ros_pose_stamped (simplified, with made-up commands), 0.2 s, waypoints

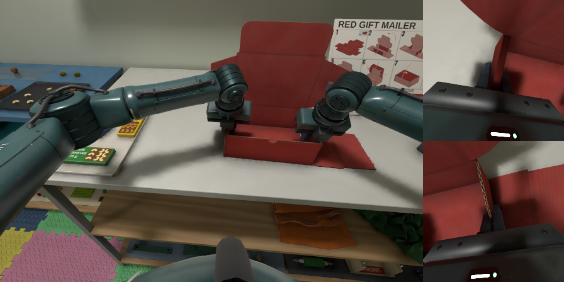R 546 -231 18, 38 -2 -93, -4 -100 1, 3. L 575 -4 23, 43 -3 -90, -4 -100 1, 18. Base. Head 5 43. Camera 107 8 394, 73 6 -68, 9 -100 0
right_pose: {position: {x: 0.5464, y: -0.2313, z: 0.0176}, orientation: {x: 0.981, y: -0.020, z: 0.192, w: 0.008}}
right_gripper: {position: 0.0027}
left_pose: {position: {x: 0.5747, y: -0.0037, z: 0.0227}, orientation: {x: 0.975, y: -0.020, z: 0.223, w: 0.009}}
left_gripper: {position: 0.0184}
base: {forward: 0.0000, left: 0.0000, turn_left: 0.000}
head: {pan: 0.086, tilt: 0.750}

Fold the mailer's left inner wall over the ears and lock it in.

right_pose: {position: {x: 0.5451, y: -0.2328, z: -0.0072}, orientation: {x: 0.984, y: -0.018, z: 0.176, w: 0.019}}
right_gripper: {position: 0.0000}
left_pose: {position: {x: 0.5757, y: -0.0039, z: 0.0132}, orientation: {x: 0.973, y: -0.020, z: 0.230, w: 0.003}}
left_gripper: {position: 0.0118}
base: {forward: 0.0001, left: -0.0002, turn_left: -0.001}
